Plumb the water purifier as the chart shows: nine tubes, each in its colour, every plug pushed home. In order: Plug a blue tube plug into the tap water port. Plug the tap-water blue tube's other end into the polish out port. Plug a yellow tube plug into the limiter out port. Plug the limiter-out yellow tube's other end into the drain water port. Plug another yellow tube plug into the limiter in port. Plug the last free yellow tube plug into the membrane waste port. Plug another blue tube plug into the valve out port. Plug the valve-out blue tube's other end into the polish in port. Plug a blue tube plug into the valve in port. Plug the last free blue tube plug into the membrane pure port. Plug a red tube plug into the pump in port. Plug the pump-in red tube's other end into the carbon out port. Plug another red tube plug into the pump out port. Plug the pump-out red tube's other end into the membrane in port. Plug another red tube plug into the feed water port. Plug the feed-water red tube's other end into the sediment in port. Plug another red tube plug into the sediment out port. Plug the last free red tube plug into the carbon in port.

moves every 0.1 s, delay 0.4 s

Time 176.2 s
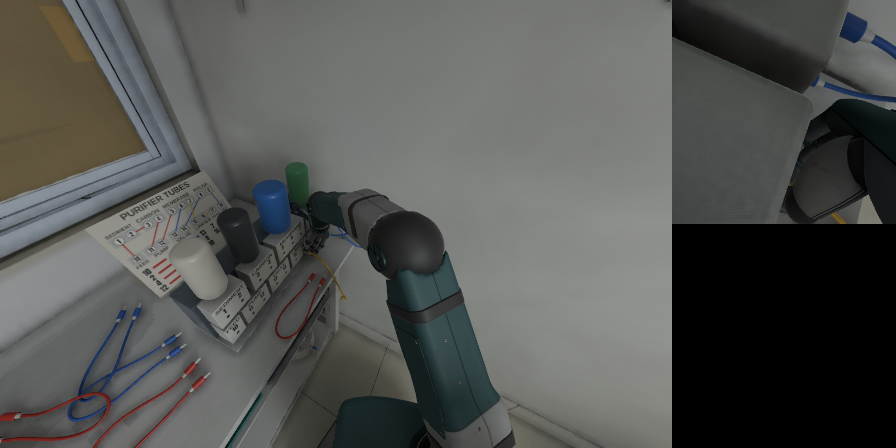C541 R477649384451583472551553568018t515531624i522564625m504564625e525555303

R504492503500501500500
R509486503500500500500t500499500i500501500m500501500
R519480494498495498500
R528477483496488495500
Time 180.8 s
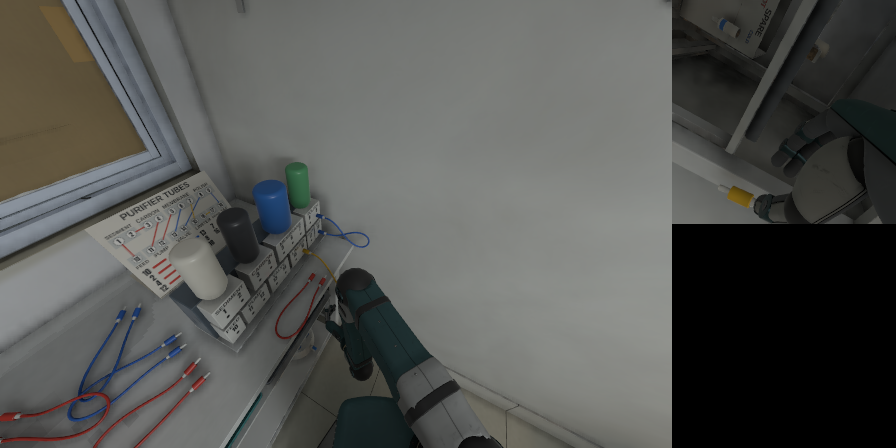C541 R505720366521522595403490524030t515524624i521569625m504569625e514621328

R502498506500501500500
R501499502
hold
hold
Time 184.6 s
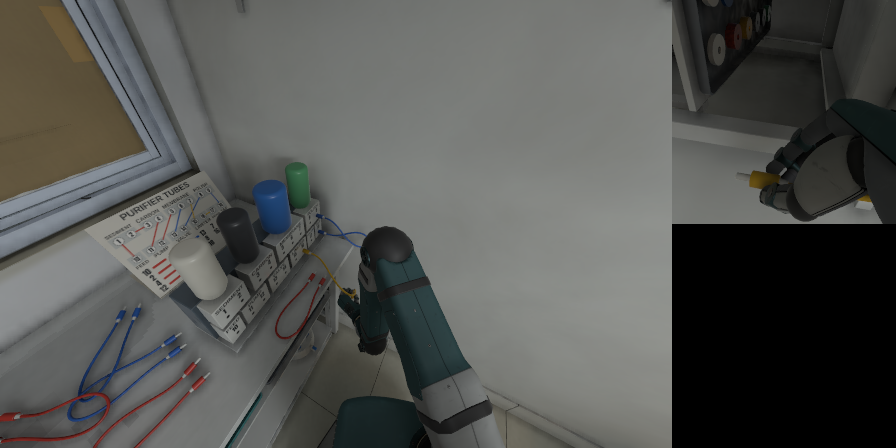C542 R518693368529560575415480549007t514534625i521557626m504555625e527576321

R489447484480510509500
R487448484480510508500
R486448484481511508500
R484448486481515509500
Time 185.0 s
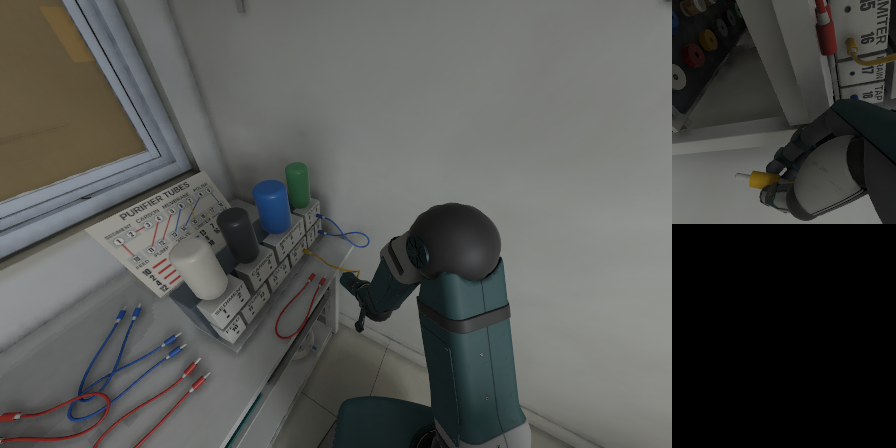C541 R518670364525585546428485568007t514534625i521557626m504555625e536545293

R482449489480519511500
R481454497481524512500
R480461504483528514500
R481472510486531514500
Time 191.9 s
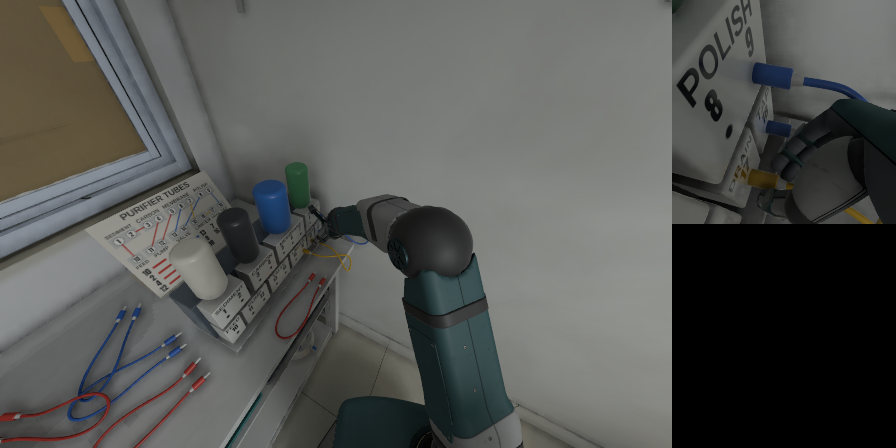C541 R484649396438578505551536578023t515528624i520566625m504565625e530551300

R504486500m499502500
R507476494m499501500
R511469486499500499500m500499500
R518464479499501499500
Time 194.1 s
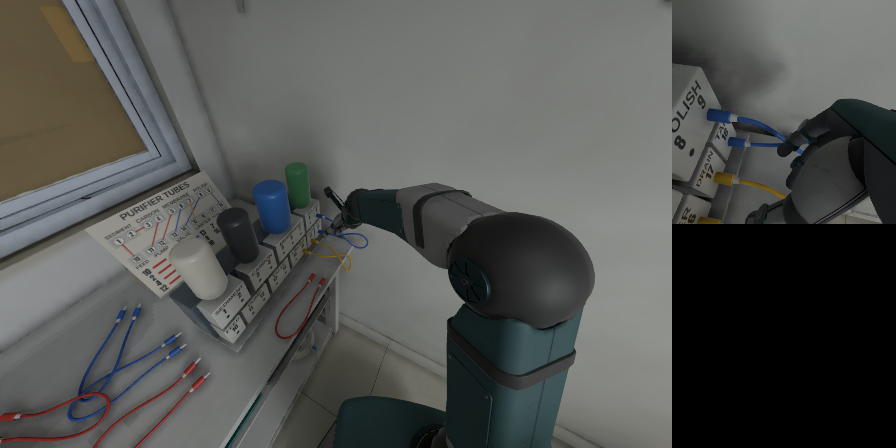C541 R498627386438578509556536575049t515505626i518590627m505547601e540539281

Rm500501497
hold
hold
R497501495500498499500t500509501i499489501
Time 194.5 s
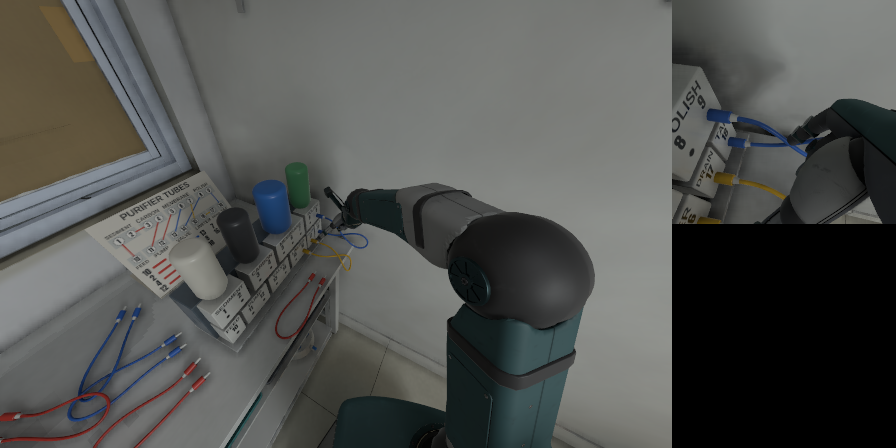C541 R498627386438578509556536575071t515488623i516605624m506543576e540539281

R494502490500495498500
R492503484500492497500t500508501i500491501
R490504481500491496500t500506500i500493500
R489504479501490496500t500505500i500493500
R488504479501489496500t500505500i500494500
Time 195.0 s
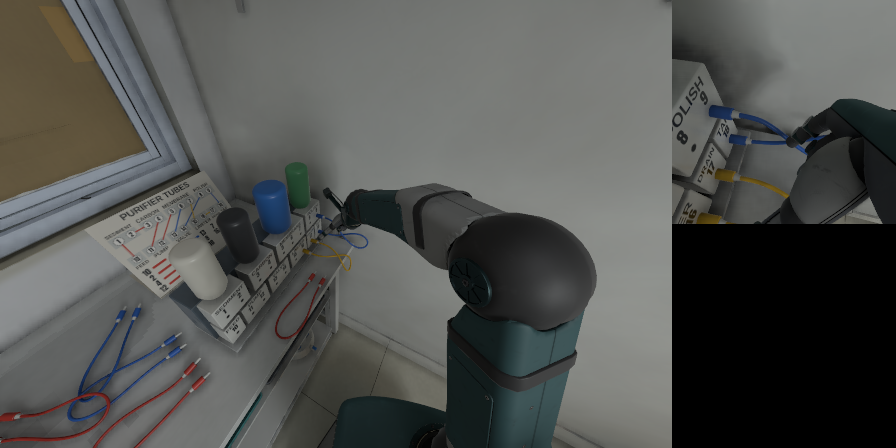C541 R497627385439579507554535576063t515493624i515598625m506544574e540539281

R488504478500489495500t500505500i500493500
R488504479500489496500t500505500i500494500
R488504479501489496500t500505500i500494500
R487505478500489496500t500505500i500494500
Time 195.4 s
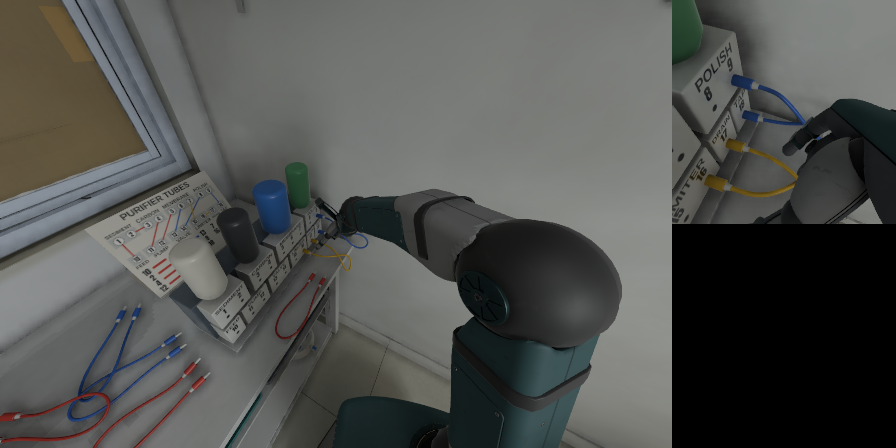C541 R493629376443582500545531583050t515501624i515588625m506544574e540537277

R487504478500489496500t500505500i500495500
R487504478501489496500t500504500i500495500
R488504478501488496500t500504500i500495500
R487504478501488496500t500504500
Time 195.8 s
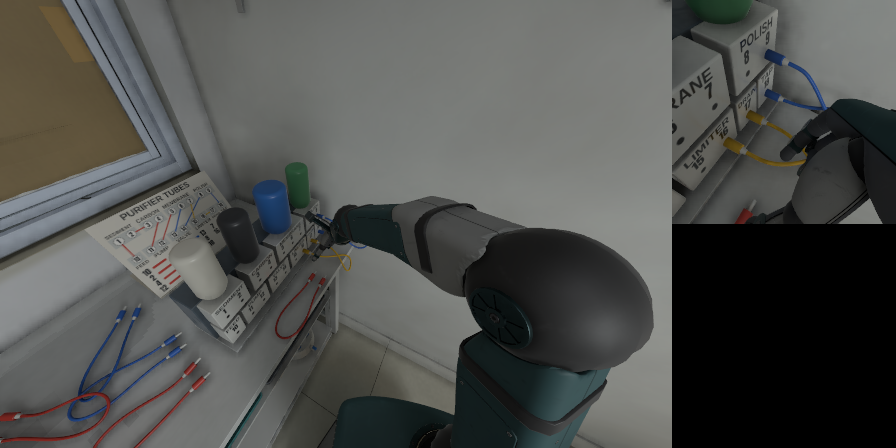C541 R489631367449586492533528590041t515507624i515581625m506544574e539536273

R487504478501488496500t500504500i500496500
R487504478501488496500t500505500i500496500
R487504478501488496500t500505500i500496500
R487504478501488496500t500505500i500496500
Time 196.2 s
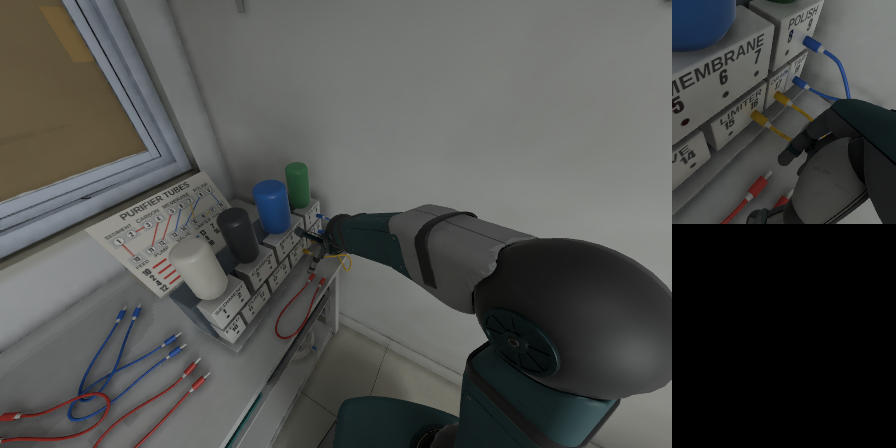C541 R484633358457589485519525595033t515512624i515575625m506544574e539535270

R487504478501488496500t500505500i500496500
R487504477501488496500t500504500i500496500
R487505477501488496500t500504500i500496500
R487504478501487496500t500505500i500496500
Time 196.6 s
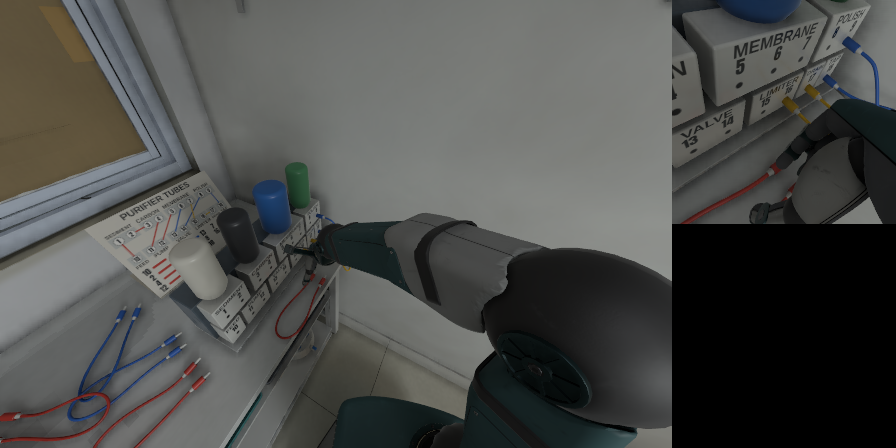C541 R480634349464591480504523597026t515517624i515571625m506544574e539534267

R487504477501487496500t500505500i500496500
R487504477501488497500t500505500i500496500
R489503481501490498500t500505500i500496500
R491503486501492498500t500505500i500496500
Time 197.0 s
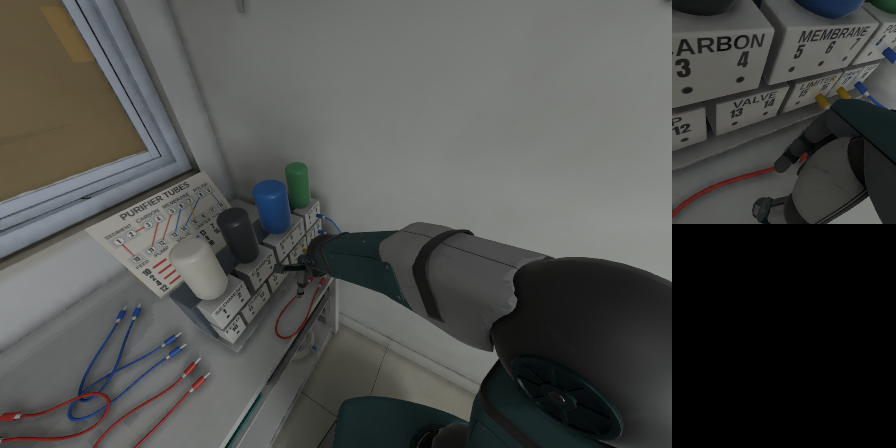C541 R475637339475594476486521597017t515522624i516566625m506544574e539534264

R495502492t500505500i500496500
Rt500505500i501496500
R499500499500500500500t500505500i501495500
Rt500505500i501495500
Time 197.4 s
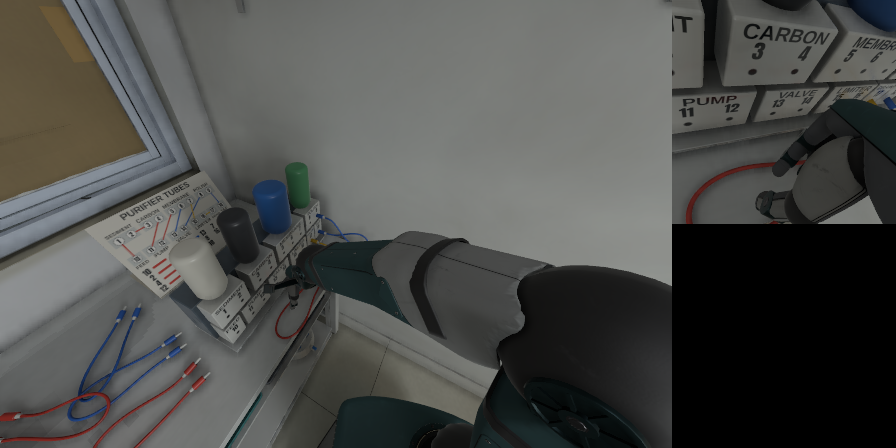C541 R471638331484595474471520593009t515528624i516561625m506544574e539534263

Rt500505500i500495500
Rt500505500i500496500
R500501499501497499500t500505500
R499505499504492498500t499505500
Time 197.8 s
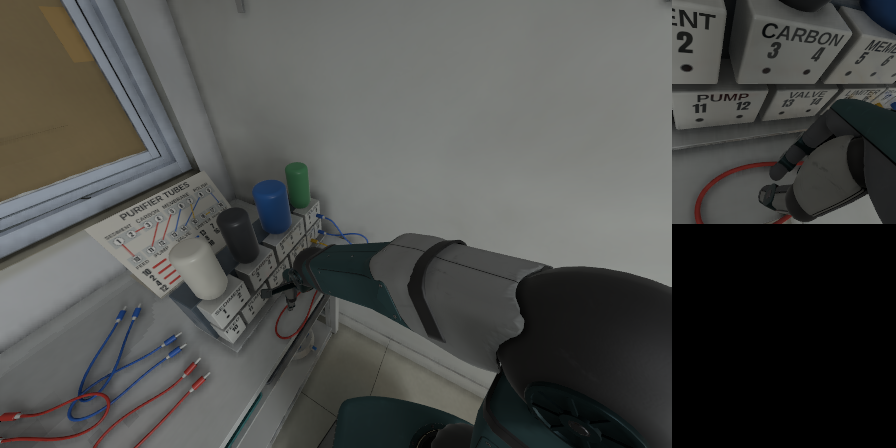C541 R470639329485595474468520593000t515534624i516556626m506544574e538534262

R499509499507486497500t500504498i501494498
R498512499510481495500t501512495i502486495m500500498
R498513498512478494500t500505498i501493498m500500497
R498514497512477494500i501496499m500500497
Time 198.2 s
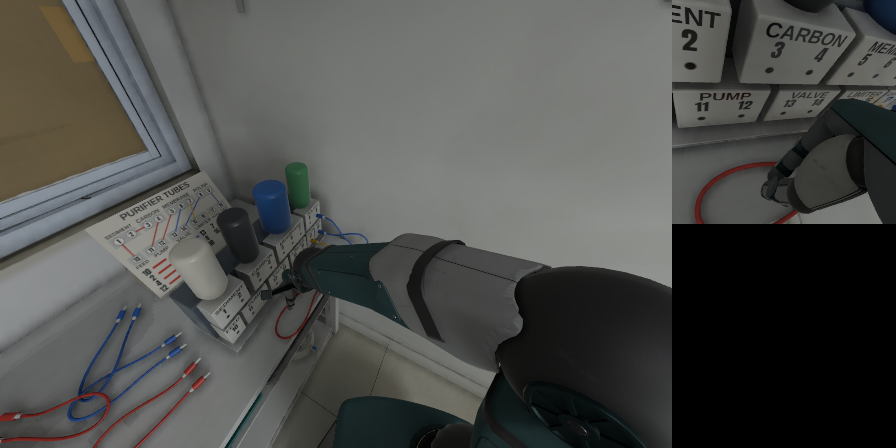C541 R470639329487596475465519592000t515539625i516552626m506544574e538534262

R498515497513477494500t501504499m500500497
R498515497513477494500i501497499m500500497
R499517497511481494500
R499520498508487496500t500504499
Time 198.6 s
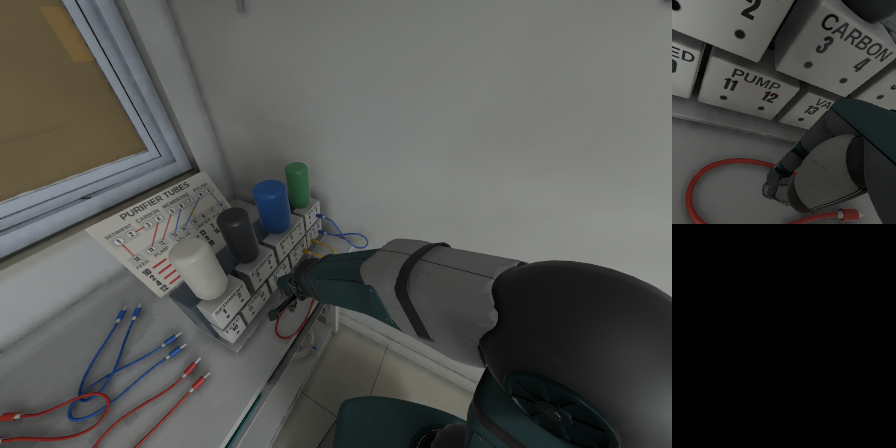C541 R470645329500599488441510580000t515540624i517550625m506544572e537534264

R495519493505490498500
R489513484502492499500
R484506475500492500500i500497499
R481502470500491500500t500503498
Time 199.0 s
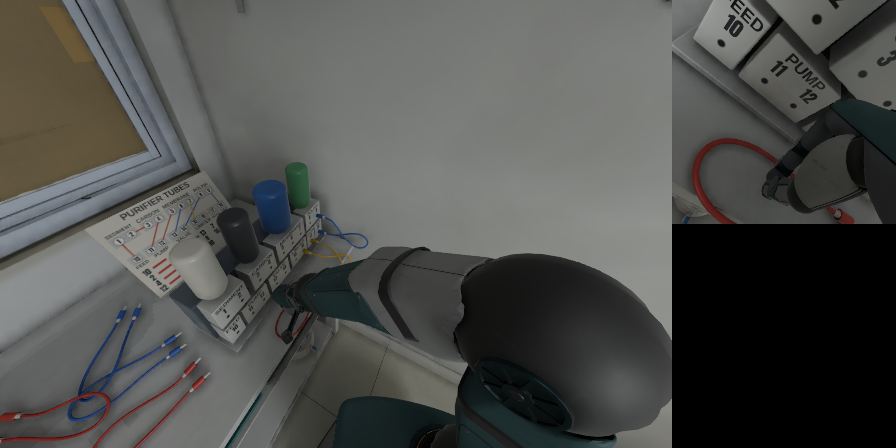C541 R469652329510599507420504560000t515540624i517551626m506544569e534535266

R479502467500491500500
R478502466499491500500
R478502466499490500500t501508497i502492497
R478502465499490500500t502518493i504483492
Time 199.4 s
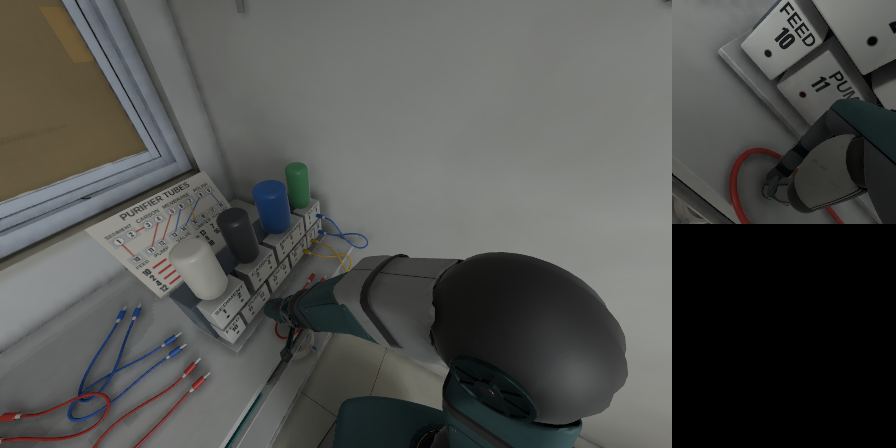C541 R464656322510599511413503549000t515540625i517551625m506544568e530536268

R479502464499491500500t503526489i505475487m500500498
R479501464498493501500m500500497
R479501465496496502500m500500497
R479501465494499502500t505526489i505476487m500500497
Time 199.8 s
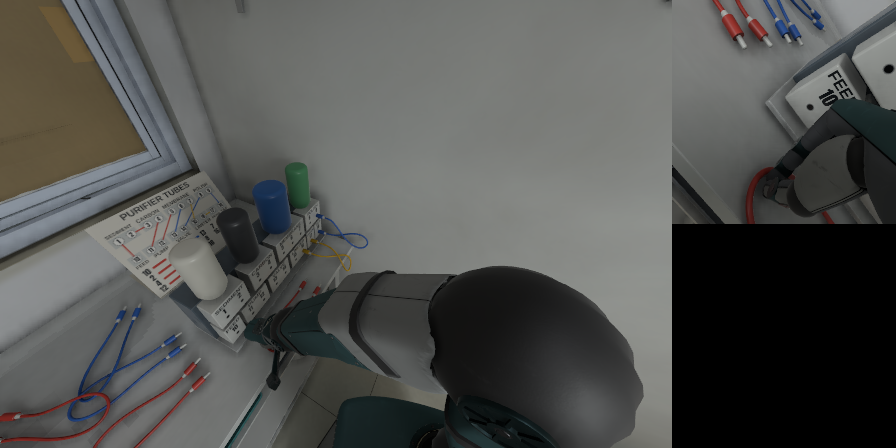C541 R455656309508599513407503536000t515539624i517549625m506544568e528536264

R480501465493501503500m500501498
R480501465492502503500m500501498
R480501465493501502500
R480501465495497501500
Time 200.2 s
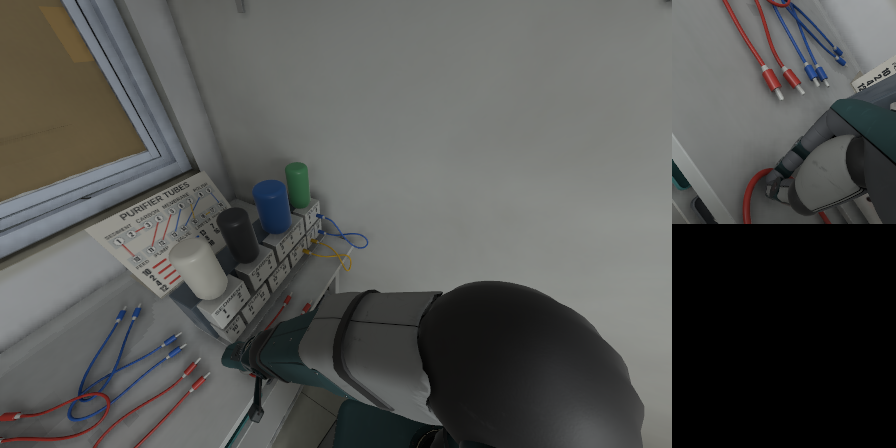C541 R447656295505599510404502527000t513541623i517548625m506544565e526536261

R480501465497496501500
R480501465496496501500
R480501465494499501500
R480501466492503501500
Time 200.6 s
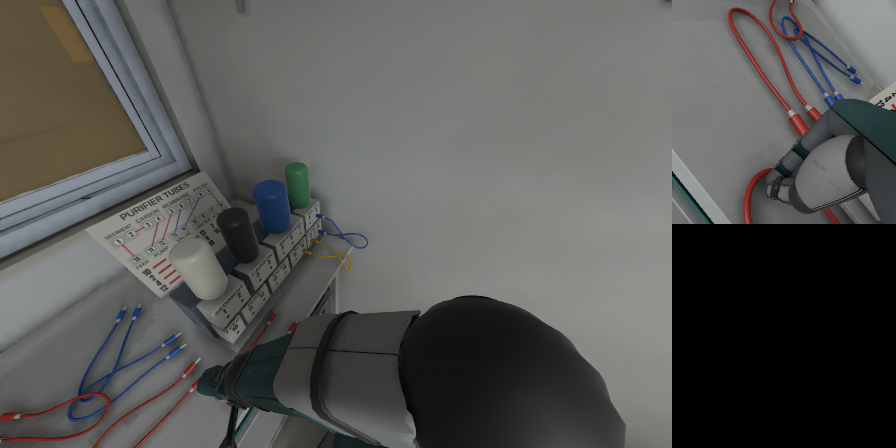C541 R439656281502600501404502528000t512541624i517548625m506545563e522537259

R482496469491505502500
R486486475492505502500
R491473484495504501500
R496462492
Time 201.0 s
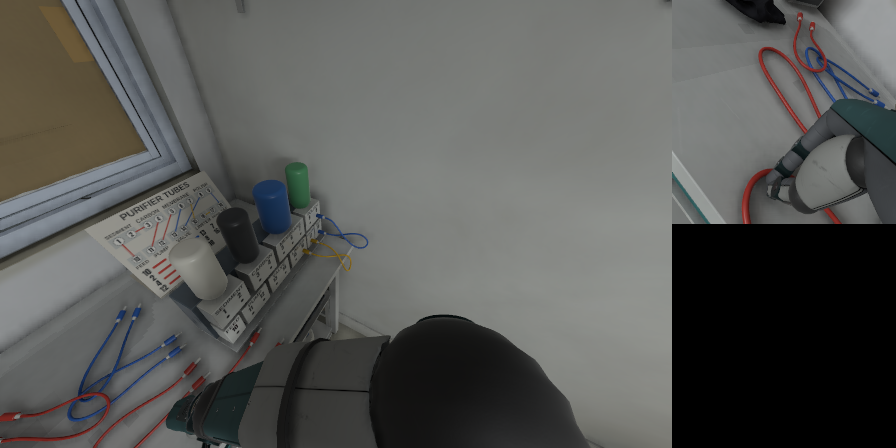C541 R430656267501600495403502524000t512542624i517549625m506545563e518538256

R499462497
R500468499i505476488
R500479499
Rt505521491i504479490m500501498
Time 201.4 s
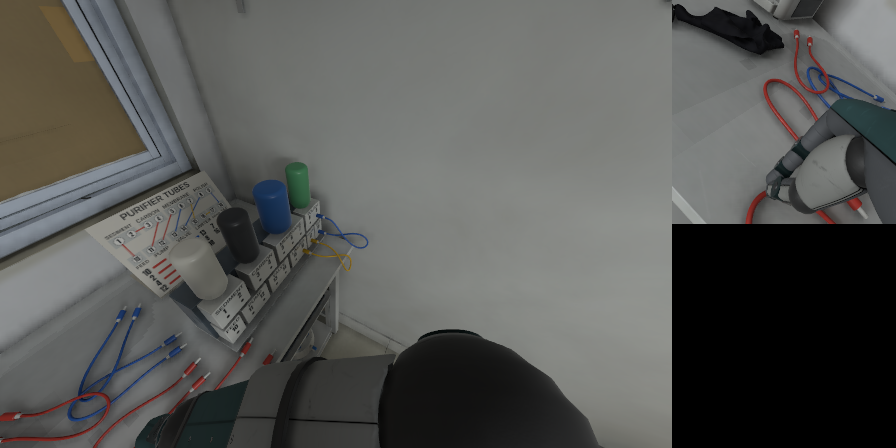C541 R425648258499599486405503530000t512542624i517549625m506545563e519538254

R500498500500500500500t504507498i502494498m500501497
R500500500t503502499i501500500m500500499
Rt502500499i500501500m500499504
Rm500498507
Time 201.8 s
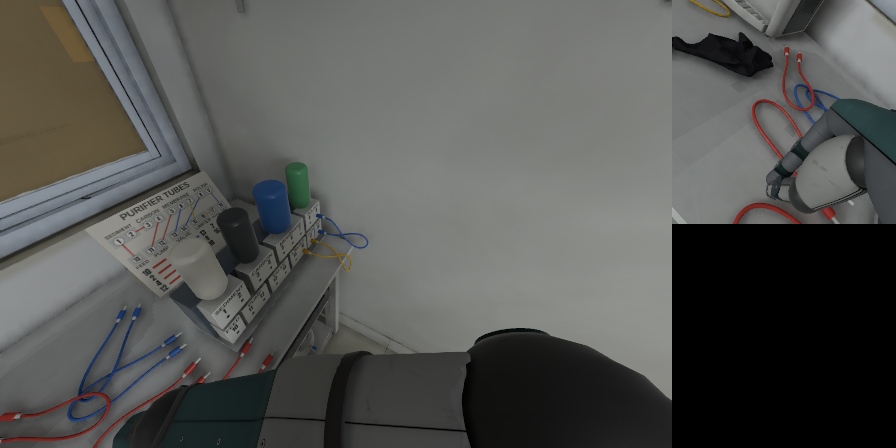C541 R425637258499599485405503530000t512542624i517549625m506545563e527535253

Rt501503499m500499506
Ri501500500m500499504
hold
hold
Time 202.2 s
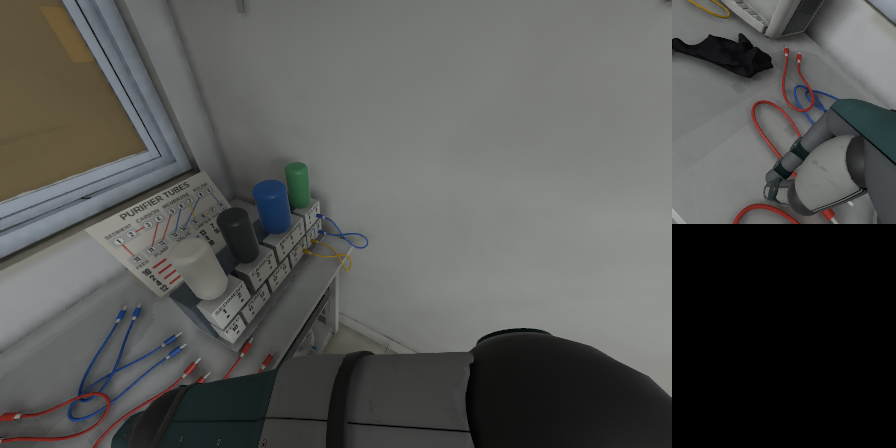C541 R425637258499599485405503530000t513539624i518549625m506545563e527535253

Ri500501500
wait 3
Rt501503498
Ri500502500
Rt501504498i500501500
Rt501504499
B496500505
B489500514
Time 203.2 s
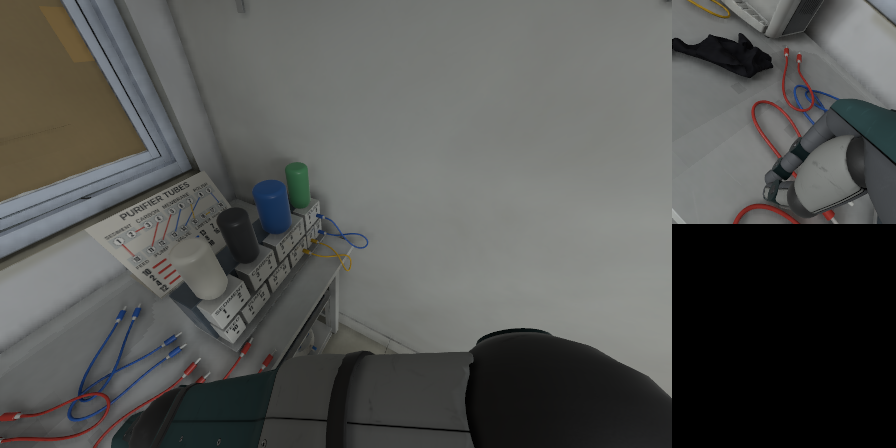C541 R425637258499599485405503530000t513538624i519548625m506543569e527535253

Ri500502500m500501499 B480500526
B471499537
R500500499 B463498548
B456498555
R500500499 B450497562
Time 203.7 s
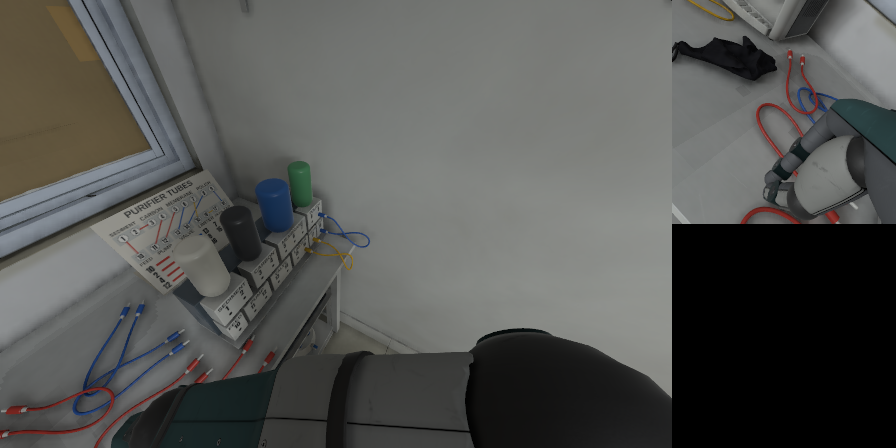C542 R425637257499599485405503530000t513538623i519548625m506543569e527535252

B445497569
Ri500502500 B441496574
R500499499 B438496578
B438495579
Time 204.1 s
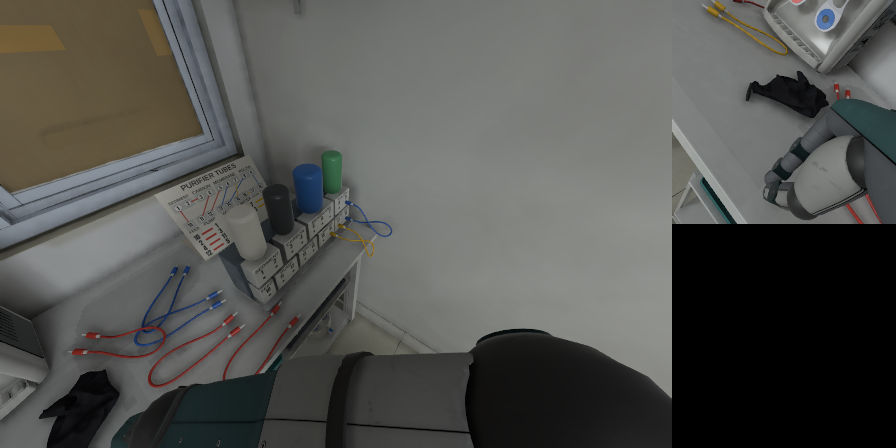C542 R425637257499599485405503530000t513538624i519548625m506544568e527535252

Rt501503498 B437495579
Ri500503500 B438495576
B440496573
Rt500503499 B445496568
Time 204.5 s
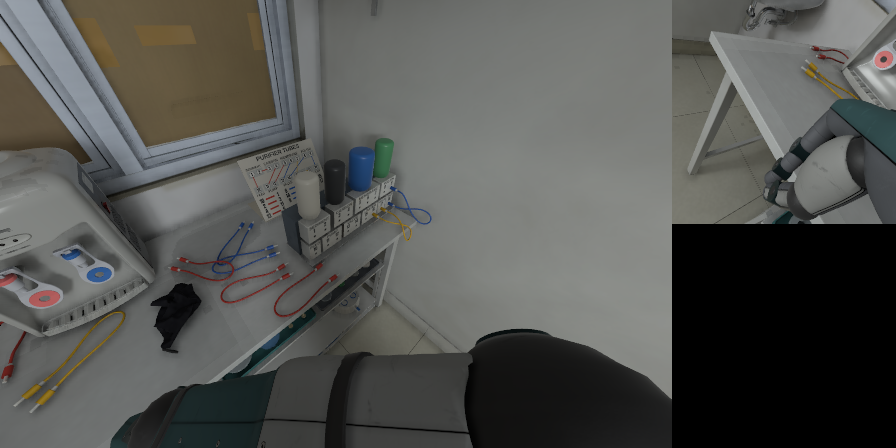C541 R425637257499599485404503529000t513538624i519548625m506544568e527535253

B450497562
R501500500 B456497555
B462498547
B470498537
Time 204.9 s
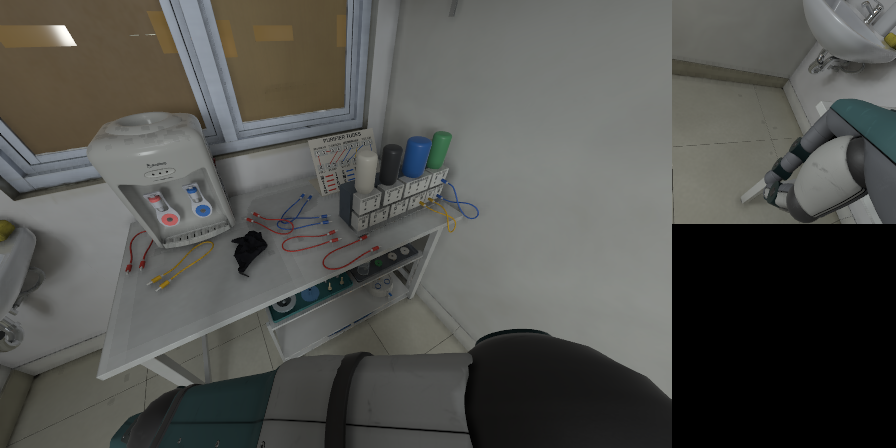C541 R425637257499599485404503529000t514538623i519548625m506544568e527535253

B478499526
R500500501 B487499515
R500500502 B497499507
Rt501504499 B507499510
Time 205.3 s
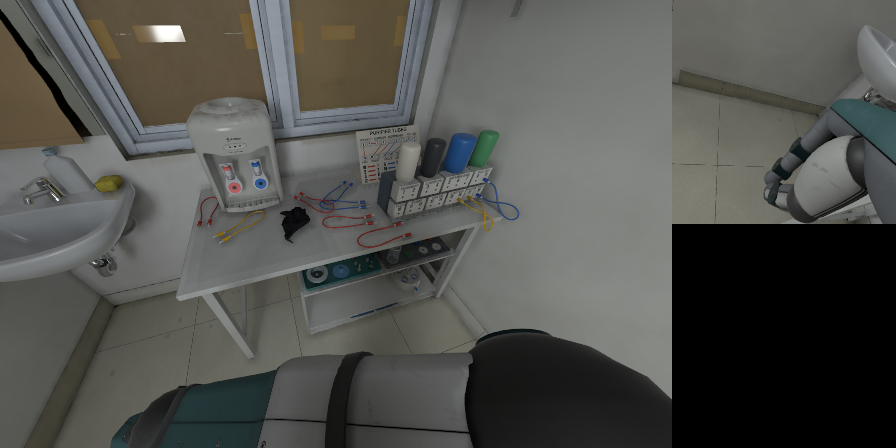C541 R425637257499599485404503529000t513538623i519548625m506544568e527535253

Ri500502500 B517500522
R501499499i500502500 B527500537
B537501550
R500500500 B545502560
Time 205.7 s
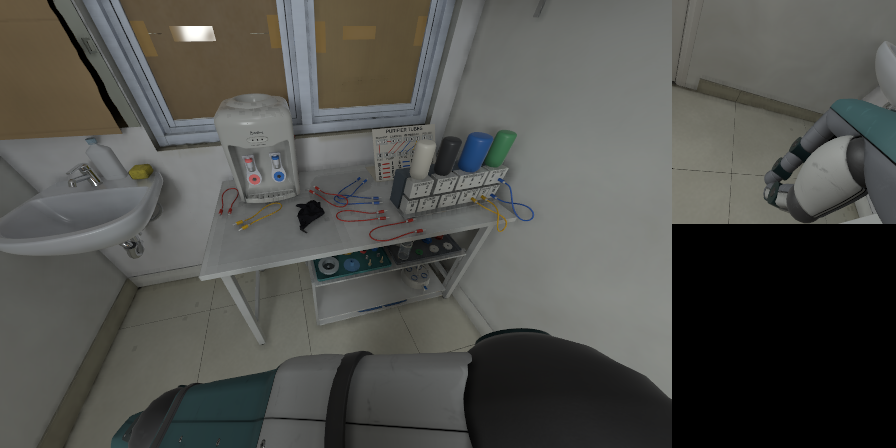C541 R425637258499599486405503530000t513538623i519548625m506544568e527535253

B552503569
R500500499 B558504574
B562504578
R500500500 B563505580
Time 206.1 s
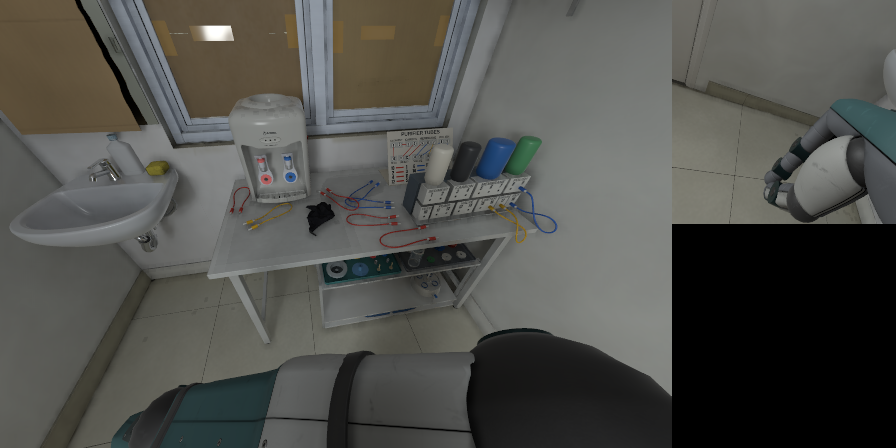C541 R425636258499599485405503530000t513538623i519548625m506544568e527535253

B563505581
B561505577
B558505572
B553504565
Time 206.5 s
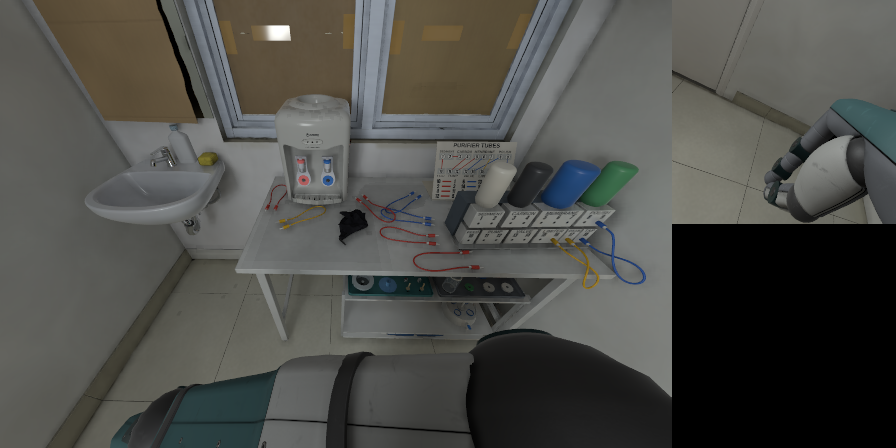C541 R425637257499599485404503529000t513538623i519548625m506544568e527535252

B546503554
R500500500 B537503544
B528502533
Ri500503500 B518502519
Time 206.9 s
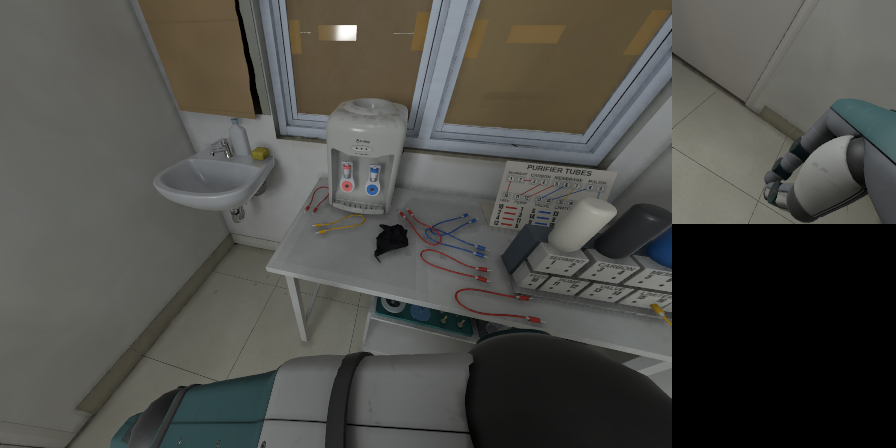C542 R425637257499599485404503529000t513538623i519548625m506544568e527535252

hold
R500500500 B501501493
B499501479
B500501465
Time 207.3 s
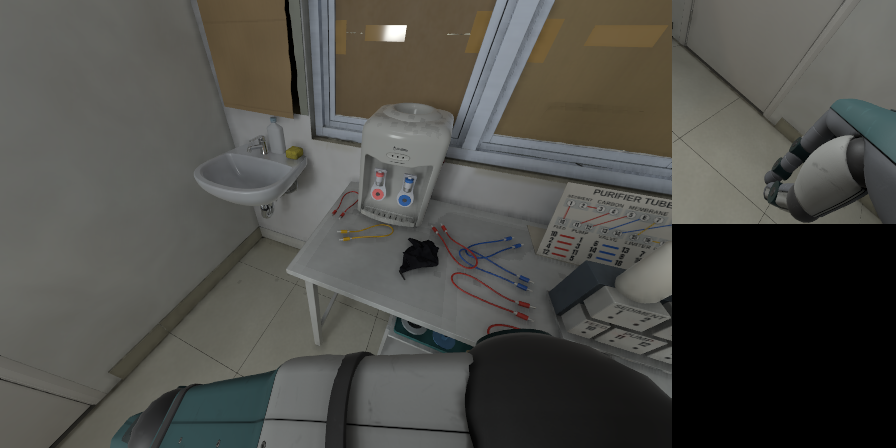C541 R425637257499599485404503529000t513538623i519548625m506544568e527535252

R501500501 B500501452
B500501441
R500499501 B500501433
B500501429
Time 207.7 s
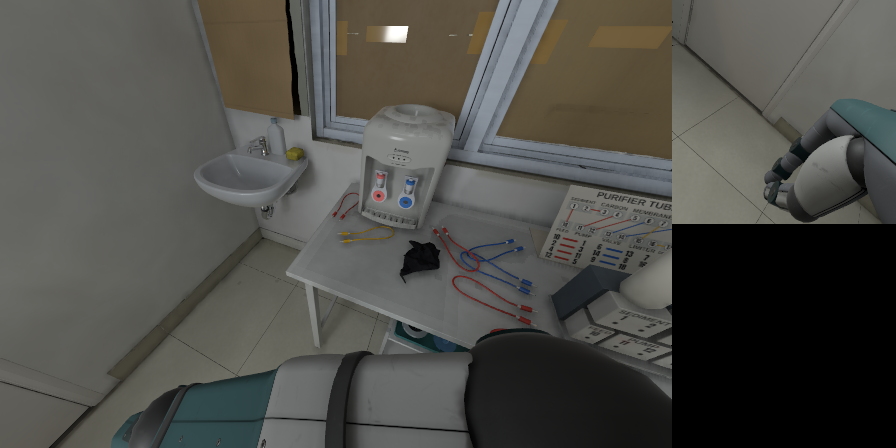C541 R425637258499599486405503530000t513538623i519548625m506544568e527535253

B500501426
B500501428
B500501432
B500501439
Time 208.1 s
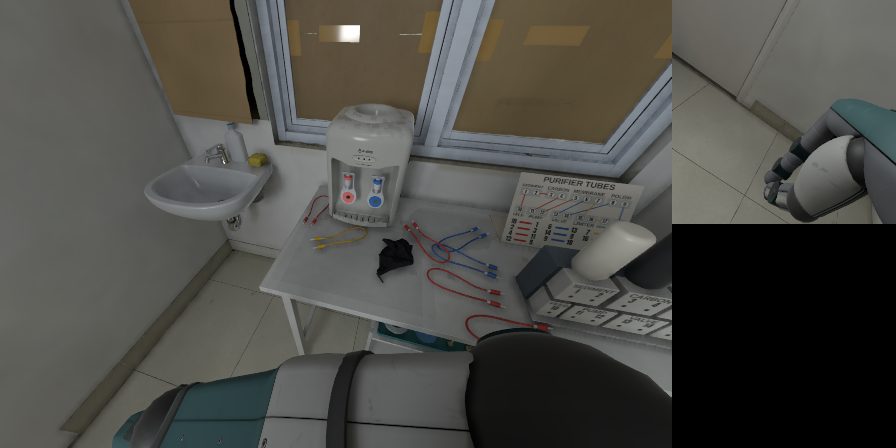C541 R425637258499599486405503530000t513538623i519548625m506544568e527535253

B501501449
B501501462
B501501475
R500500499 B500501489
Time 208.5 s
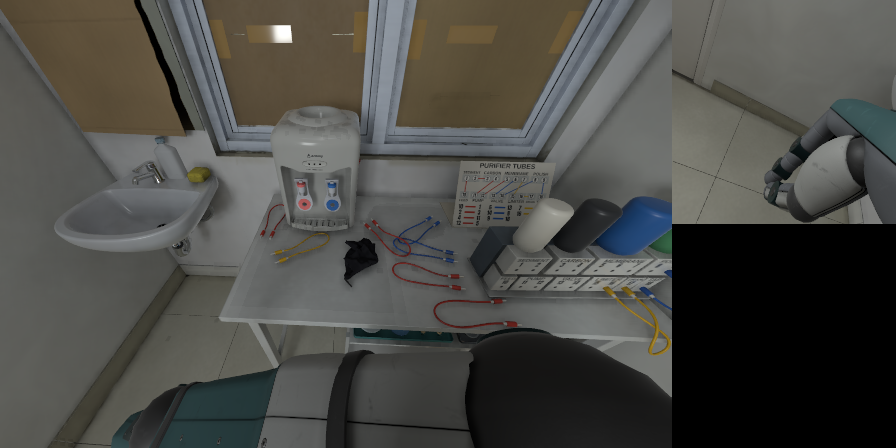C541 R425637258499599486405503530000t513538623i519548625m506544568e527535253

hold
hold
hold
hold
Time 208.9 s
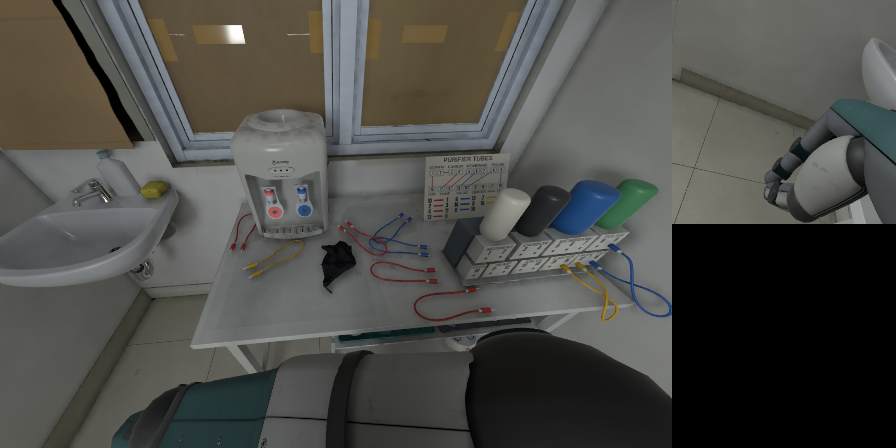C542 R425637258499599485405503530000t513538623i519548625m506544568e527535252

hold
R501501513500503500500 B500500500
R503501527501505500500t501503499
R505502541501508500500t501501500i500504501m500499502
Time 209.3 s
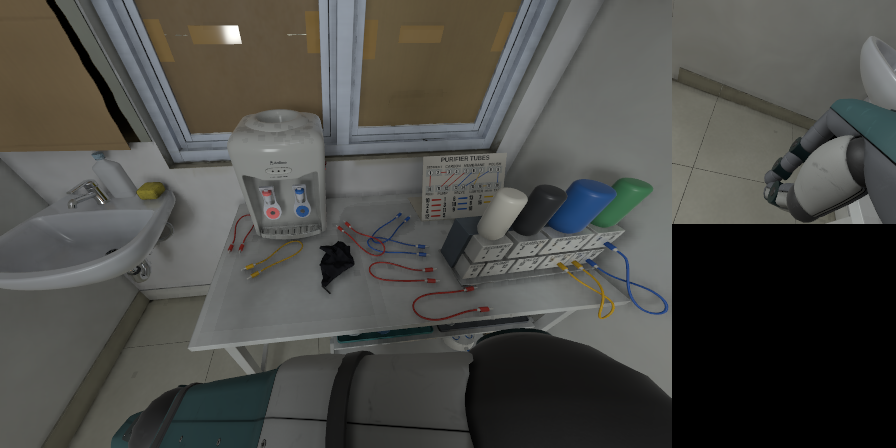C541 R425637258499599485405503530000t513538623i519548625m506544568e527535252

R506502552501510500500t501496501i500509502m500499504
R506503557502511500500t500494501i499515503m500500506
R506503559502510500500t500494500i499513501
R507504559502510500500t500496500
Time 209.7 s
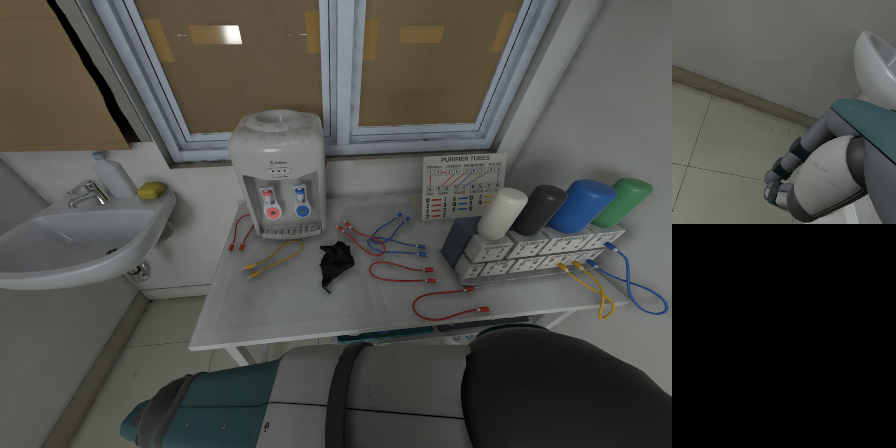C541 R425637263498599486406503533000t513538623i519548625m506544568e527535254

R507503560502510500500t501497500i499505498m500500501
R507503560502510500500t501499500i498503499
R507503560502510500500t501498501i498502500
R507504560502509499500t501499501
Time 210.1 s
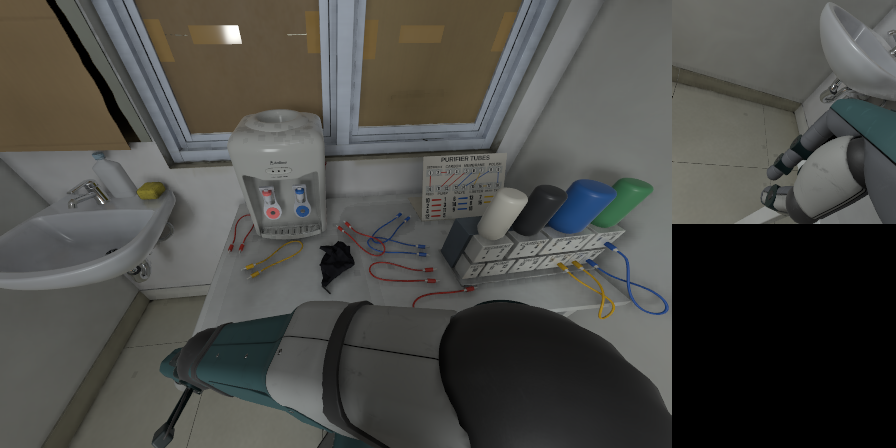C541 R427638285496599488412502547003t513533624i518558628m506544574e526536258

R507503560502509499500t500499501i499502500
R508503559502508500500
R508503559502508500500t500498500i499502500
R508503559502508499500
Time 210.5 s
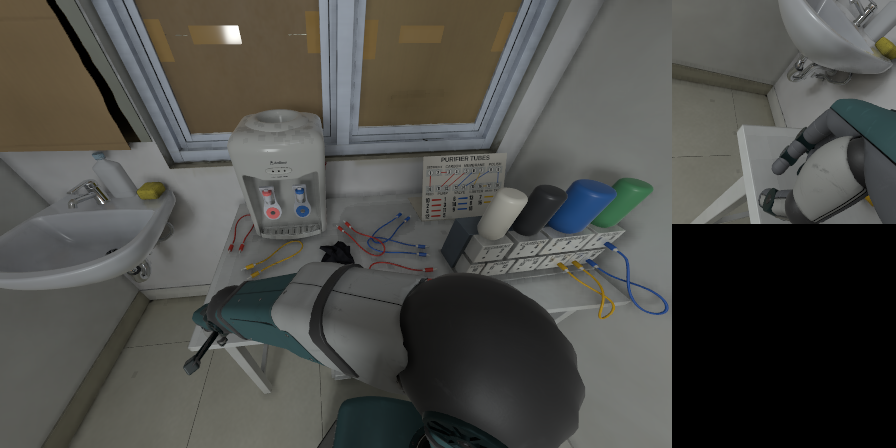C541 R430640309495599491420502560008t514530624i516563626m506544574e522538265

R507503559502507499500t500498500i499503500
R507503559502506499500
R507503557502506500500t501498500i500503500
R507503548502505500500
